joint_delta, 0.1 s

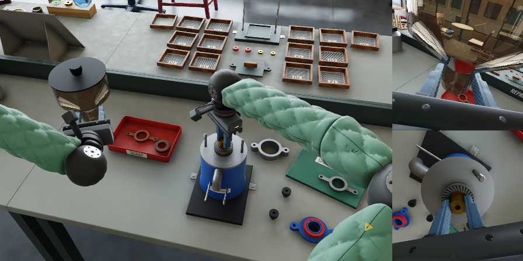R joints 120 34 -120 97 -67 76 95, 813 -144 210, 0 0 -100, 66 75 0, 25. L joints 133 36 -121 137 -138 109 -59, 669 180 371, 86 48 -16, 49 -87 0, 47. Torso joints 505. Base. Camera 103 -318 1016, 65 24 -72, 31 -95 -4

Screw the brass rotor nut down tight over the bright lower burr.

R495502507499496505481475 L500500500500500500500490 B500500500
